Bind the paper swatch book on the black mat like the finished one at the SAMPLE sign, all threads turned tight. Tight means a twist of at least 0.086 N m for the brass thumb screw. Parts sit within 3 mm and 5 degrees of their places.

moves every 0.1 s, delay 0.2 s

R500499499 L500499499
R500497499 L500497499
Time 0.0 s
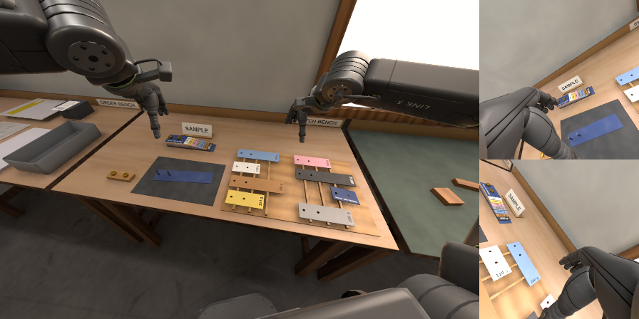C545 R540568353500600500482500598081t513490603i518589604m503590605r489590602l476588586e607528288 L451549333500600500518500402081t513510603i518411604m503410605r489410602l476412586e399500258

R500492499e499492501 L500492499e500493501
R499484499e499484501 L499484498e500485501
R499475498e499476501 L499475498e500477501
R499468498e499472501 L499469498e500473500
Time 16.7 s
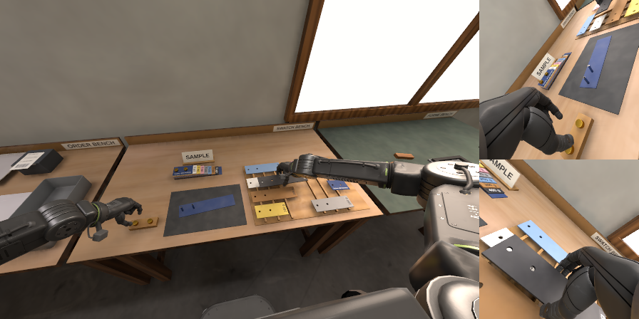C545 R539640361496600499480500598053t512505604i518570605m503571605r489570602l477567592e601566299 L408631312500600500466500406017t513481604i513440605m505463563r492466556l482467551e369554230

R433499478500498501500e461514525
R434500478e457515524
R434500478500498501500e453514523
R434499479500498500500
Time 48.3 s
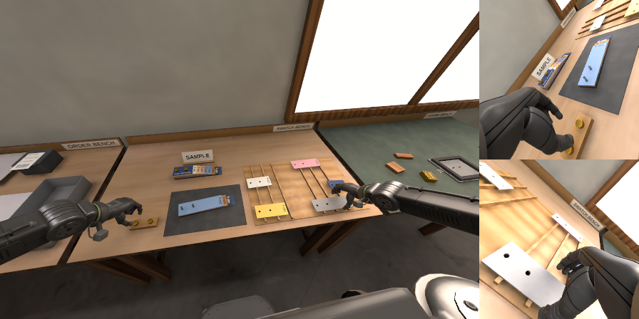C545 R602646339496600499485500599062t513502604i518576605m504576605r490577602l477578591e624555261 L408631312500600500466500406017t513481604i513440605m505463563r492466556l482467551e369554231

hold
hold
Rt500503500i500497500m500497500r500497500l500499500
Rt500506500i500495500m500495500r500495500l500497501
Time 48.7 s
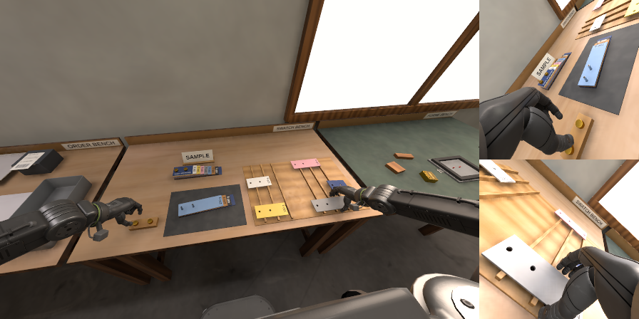C545 R602651339496600499485500599062t513502604i518576605m504576605r490577602l477578591e623557263 L408631312500600500466500406017t513481604i513440605m505463563r492466556l482467551e369554231

Ri500495500r500495500l500494501
Rt500505500i500495500m500495500r500495500l500493501
Rt500500501i500495500m500495500r500495500
Rt500501500i500499500m499500500r500495500l500496500
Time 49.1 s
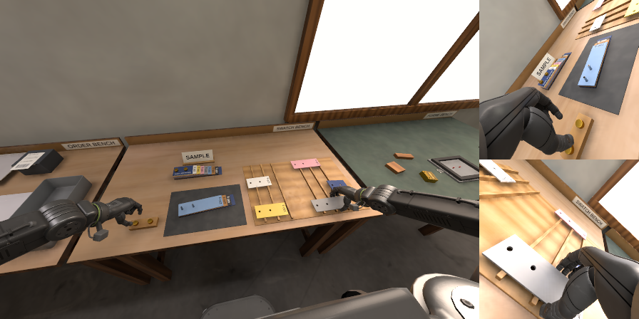C545 R602651339496600499485500599054t513506604i518572605m504572605r490573602l477575591e623557263 L408631312500600500466500406017t513481604i513440605m505463563r492466556l482467551e369554231

Rt500505500i500499500
Rm500501500r499500500
Rr500499500
Ri500498500r500499500
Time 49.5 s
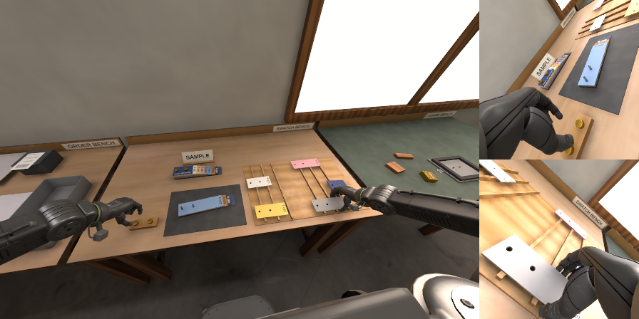C545 R602650339496600499485500599054t513505605i518570605m503571605r490569602l477568592e623557263 L408631312500600500466500406017t513481604i513440605m505463563r492466556l482467551e369554231

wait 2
R500488499t499504500
R497477499
R484468499
R467469498
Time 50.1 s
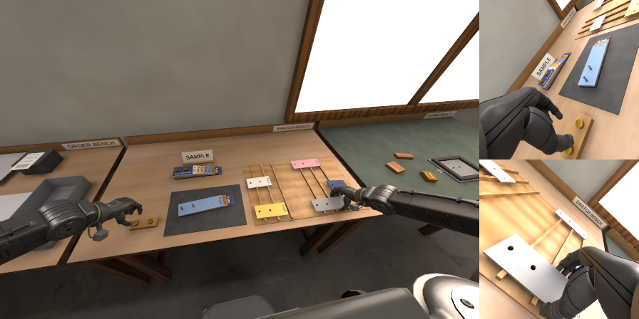C545 R602649339496600499485500599053t513506605i518571605m503571605r489570602l477568592e624556262 L408631312500600500466500406017t513481604i513440605m505463563r492466556l482467551e369554230

R449478498500499500500
R438489498
R432496499500498500500
R430499498
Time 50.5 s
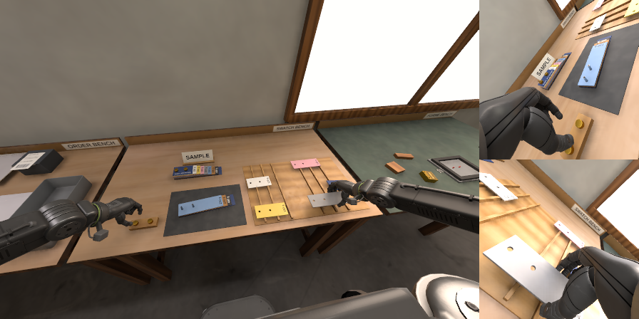C545 R590640339496600499484501599053t513506605i518571605m503571605r489570602l477568592e624555262 L408631312500600500466500406017t513481604i513440605m505463563r492466556l482467551e369554231

R430500498500498501500e487511538
R430500497501498501500
R431499498501498501500
R430500498500498501500
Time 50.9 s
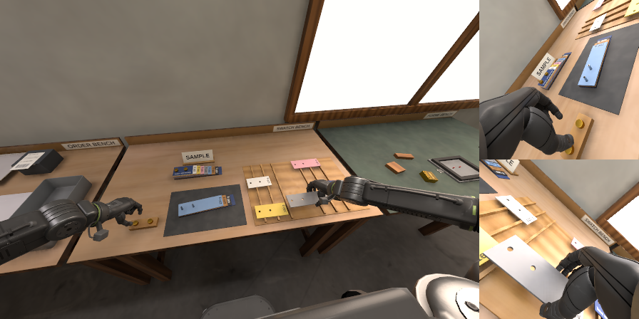C545 R566640339496600499483501598053t513506605i518571605m503571605r489570602l477568592e620559273 L408631312500600500466500406017t513481604i513440605m505463563r492466556l482467551e369554231

R430500498
R430500498500498501500
R430500497e459517547
R430500497500498501500
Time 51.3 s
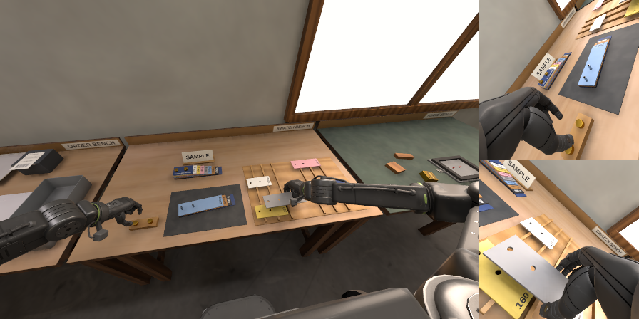C545 R543640338495600499481500598053t513506605i518571605m503571605r489570602l477568592e610565288 L408631312500600500466500406017t513481604i513440605m505463563r492466556l482467551e369554230

R430499498500498500500
R430499498500498500500
R431500498500498500500e443516535
R431500497500498501500e440513531
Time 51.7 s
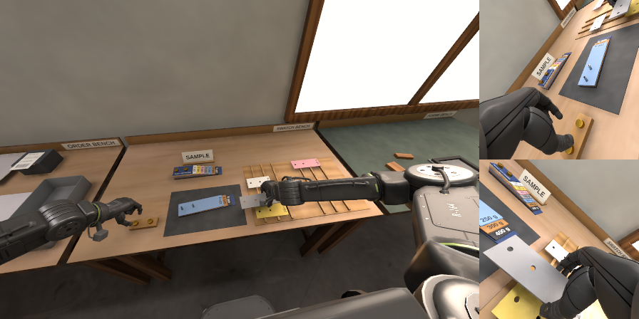C545 R519640338495600499479500598053t513506605i518571605m503571605r489570602l477568592e594571303 L408631312500600500466500406017t513481604i513440605m505463563r492466556l482467551e369554230

R431499497500498501500e438511527
R431499497500498501500e437512521
R431500498e435511516
R432501498501498501500e435510511
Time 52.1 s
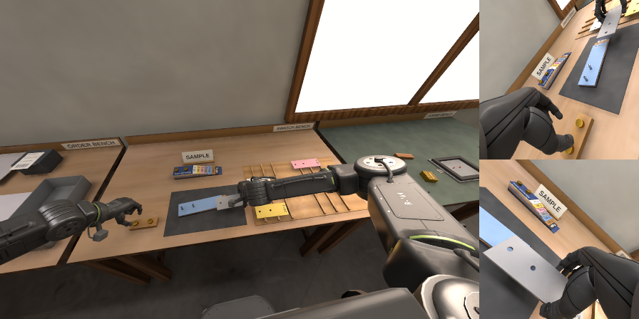C545 R495640337495600498476501597053t513506605i518571605m503571605r489570602l477568592e573575313 L408631312500600500466500406017t513481604i513440605m505463563r492466556l482467551e369554230

R437503498
R443505498
R456505498
R468504498
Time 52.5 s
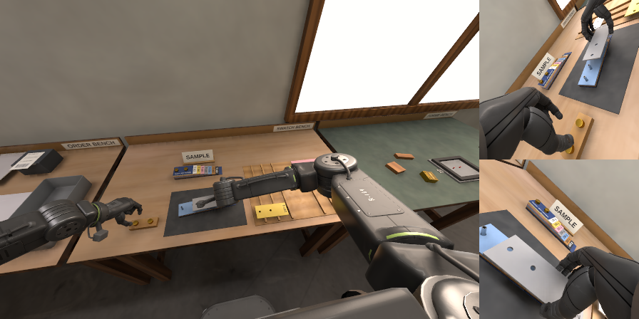C545 R472641337495600498475501597053t513506605i518571605m503571605r489570602l477568592e552579315 L408631312501600500466500406017t513481604i513440605m505463563r492466556l482467551e370554230

R483502499
hold
hold
R501500499
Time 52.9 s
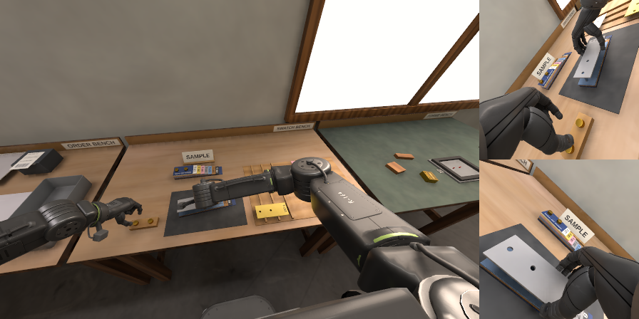C545 R461642336495600498475500597053t513506605i518571605m503571605r489570602l477568592e544581315 L408631312501600500466500406017t513481604i513440605m505463563r492466556l482467551e370554230

hold
hold
hold
hold
R503499499
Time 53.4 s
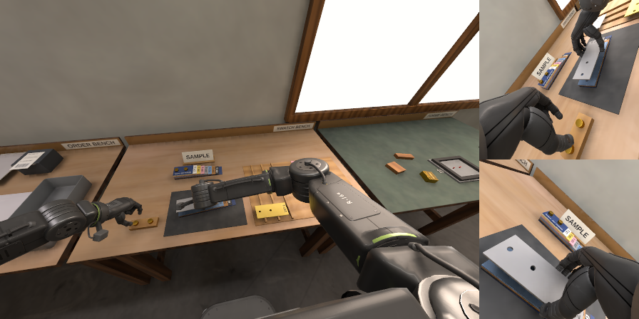C545 R461642336495600499475500597053t513506605i518571605m503571605r489570602l477568592e544581314 L408631312501600500466500406017t513481604i513440605m505463563r492466556l482467551e370554230

hold
hold
hold
hold
R501502500499499500500
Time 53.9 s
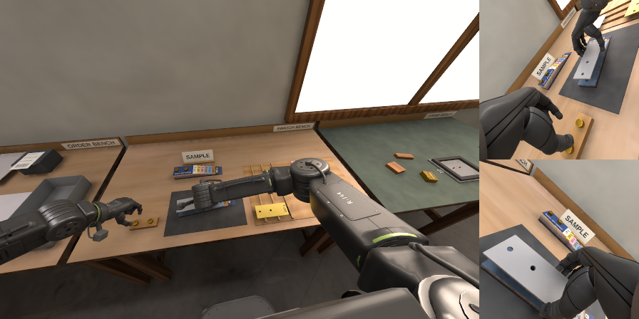C545 R461642336495600499475500597053t513506605i518571605m503571605r489570602l477568592e544581314 L408631312501600500466500406017t513481604i513440605m505463563r492466556l482467551e370554230

R501504501
R501505501
R500504500
R501503499
R501503499
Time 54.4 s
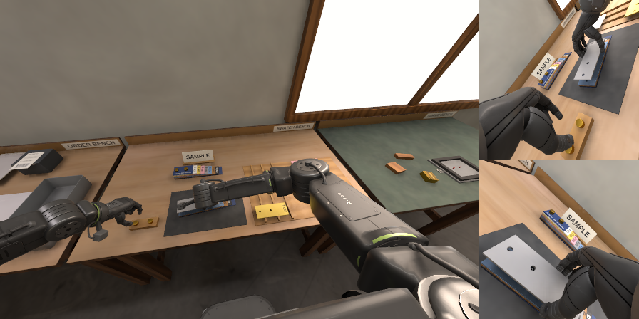C545 R461644337495600497474501596053t513506605i518571605m503571605r489570602l477568592e544581314 L408631312501600500466500406017t513481604i513440605m505463563r492466556l482467551e370554230

R501503499
R501503500e497497501
R501502500e497498501
hold
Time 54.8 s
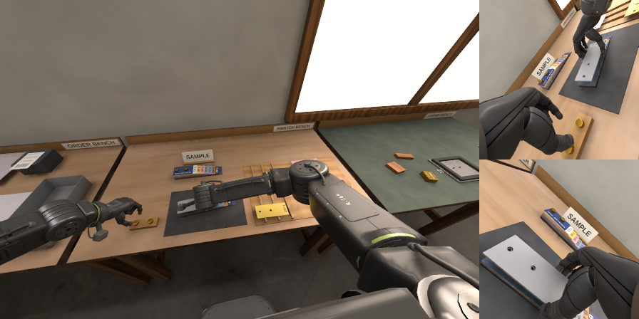C545 R461646337495600498474501596053t513506605i518571605m503571605r489570602l477568592e544582314 L408631312501600500466500406017t513481604i513440605m505463563r492466556l482467551e370554230

hold
hold
R501503499
R501507499
R501509499
